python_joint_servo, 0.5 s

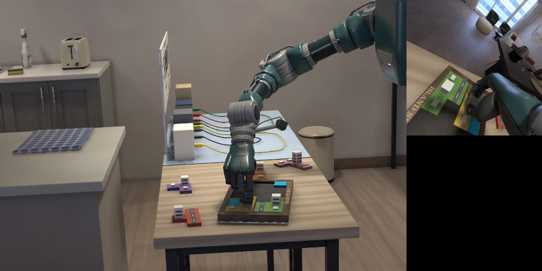R joints 64 23 -91 88 74 -43 -13, 488 106 50, -1 -1 -100, 22 98 -2, 17, tips 15 28 124, 24 60 126, 6 60 125, -10 43 56, -22 41 51. Torso joints 812. Base. Camera 599 1691 604, 0 -97 -24, -100 2 -5
arm.servo_j([1.115, 0.398, -1.595, 1.543, 1.293, -0.748, -0.231])
arm.gripper.move(0.017)
arm.move_thumb(0.015, 0.028, 0.124)
arm.move_index(0.024, 0.060, 0.126)
arm.move_middle(0.006, 0.060, 0.125)
arm.move_ring(-0.010, 0.043, 0.056)
arm.move_little(-0.022, 0.041, 0.051)
torso.move(0.812)
base.move(0.000, 0.000, 0.000)

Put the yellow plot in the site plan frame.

arm.servo_j([1.114, 0.399, -1.594, 1.543, 1.294, -0.748, -0.233])
arm.gripper.move(0.021)
arm.move_thumb(0.015, 0.026, 0.124)
arm.move_index(0.024, 0.062, 0.126)
arm.move_middle(0.006, 0.062, 0.126)
arm.move_ring(-0.010, 0.043, 0.055)
arm.move_little(-0.021, 0.041, 0.052)
